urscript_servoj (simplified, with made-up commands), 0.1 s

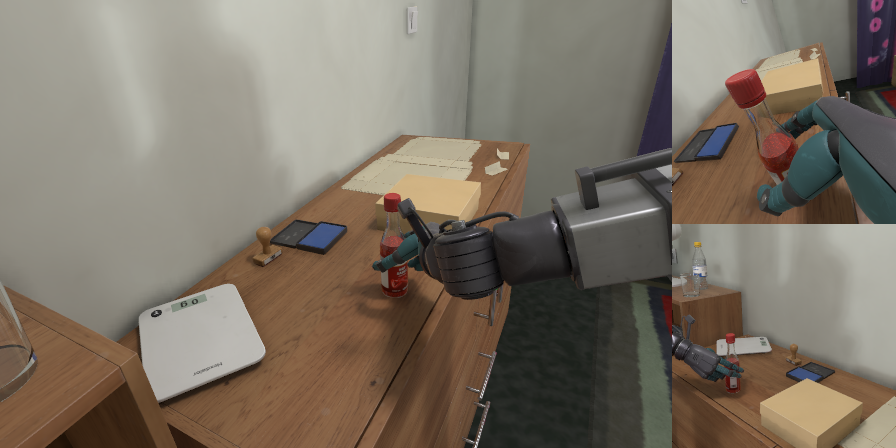R joints -61 72 59 -68 -62 165, 499 465 81, 66 49 -57, 59 -81 -1, 71, tips 15 5 122, 24 90 123, 7 91 123, -8 32 78, -18 32 71. Torso joints 646. Camera -62 679 457, 87 -18 -46, -25 -96 -9
servoj([-1.0711, 1.2567, 0.059, -1.1802, -1.0882, 2.8776])
rq_move(61)
set_thumb([0.015, 0.005, 0.122])
set_index([0.024, 0.090, 0.123])
set_middle([0.007, 0.091, 0.123])
set_ring([-0.008, 0.032, 0.078])
set_little([-0.018, 0.032, 0.071])
set_torso([0.646])

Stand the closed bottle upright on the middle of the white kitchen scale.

servoj([-1.0693, 1.2543, 0.061, -1.1812, -1.0861, 2.8790])
rq_move(81)
set_thumb([0.015, 0.007, 0.122])
set_index([0.024, 0.086, 0.123])
set_middle([0.007, 0.086, 0.123])
set_ring([-0.009, 0.032, 0.077])
set_little([-0.018, 0.032, 0.070])
